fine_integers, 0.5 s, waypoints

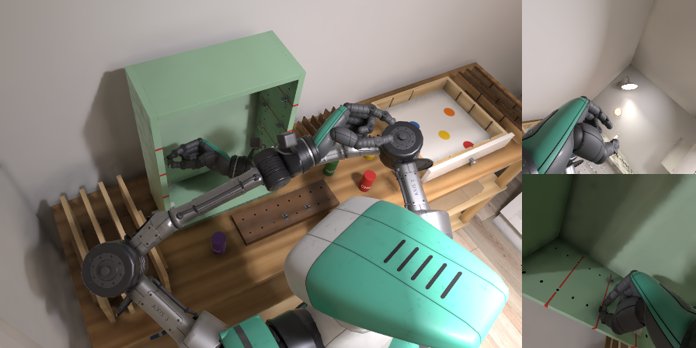R 564 158 304, 4 100 6, 100 -4 -6, 2, tips 15 34 124, 16 57 126, 6 44 68, -10 41 61, -21 40 55. L 282 -159 574, -63 -77 11, -76 58 -30, 9, tips 15 -30 124, 15 -65 125, 7 -43 74, -10 -40 66, -22 -39 59. Base. Camera -32 327 1126, 47 -34 -81, -46 -88 10
56361,15782,30380,-12235,-11040,-12175,178,1484,3365,12433,1605,5731,12615,650,4356,6832,-981,4105,6088,-2122,4010,5483,28163,-15912,57448,4413,-14662,9613,910,1499,-2964,12386,1511,-6451,12516,667,-4298,7412,-975,-4037,6561,-2151,-3912,5927,0,0,0

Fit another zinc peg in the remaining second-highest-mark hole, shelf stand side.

56424,16022,30337,-12285,-10795,-12262,0,1501,3789,12329,1675,5225,12472,645,4348,6856,-995,4079,6165,-2087,4008,5463,28158,-15924,57446,4413,-14664,9612,934,1492,-2945,12388,1495,-6437,12510,662,-4305,7430,-988,-4087,6514,-2130,-3914,5931,14,2,3
